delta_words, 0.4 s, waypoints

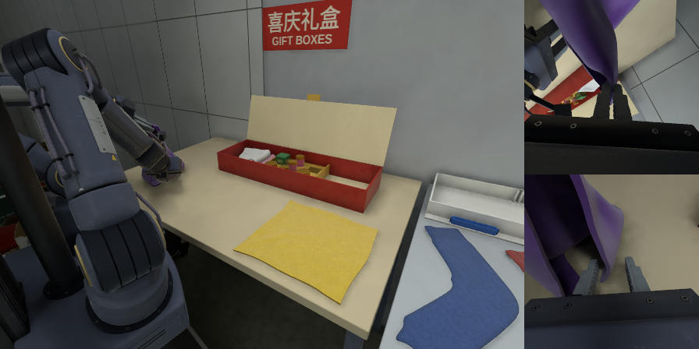R -336 400 852, -6 65 76, 100 0 8, 38. L -383 233 859, 56 63 54, -29 -47 84, 5. Base. Camera 433, -1 44 90, 100 3 0

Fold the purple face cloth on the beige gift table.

R down 2 away 3 tipaway 0 L right 1 near 1 tipaway 0 close 2 B500500500
